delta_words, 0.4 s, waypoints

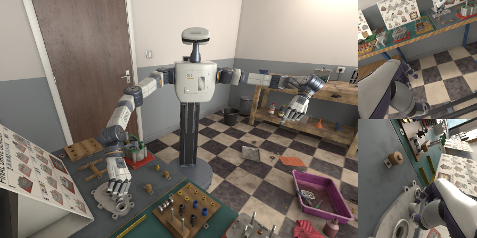R -223 505 438, -30 88 -36, 77 0 -64, 8, tips 15 30 124, 15 63 125, 7 44 70, -10 40 61, -21 40 55. L 535 355 782, -26 95 17, 57 1 82, 41, tips 15 -8 124, 15 -85 126, 7 -44 74, -10 -40 66, -22 -39 60. Base. Camera 1379, 0 41 91, 100 -1 0

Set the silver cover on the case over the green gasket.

R up 5 close 8t501516496i502485495m500500495r500501496l500501497 L open 1t500500500i500500500m500500500r500500500l500500500 B500500500
